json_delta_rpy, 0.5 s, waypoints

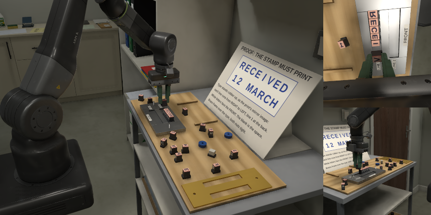R 518 170 76, 0 0 -100, -100 10 0, 17. Base. Camera 108 -727 554, 36 81 -46, 91 -41 0

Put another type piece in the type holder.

{"arm": {"position": {"x": 2.6, "y": -2.8, "z": -24.4}, "rotation": {"roll": 0.5, "pitch": 7.4, "yaw": -0.2}, "grip": 0.11}, "base": {"forward": 0.3, "left": -0.7, "turn_left": 0.0}}
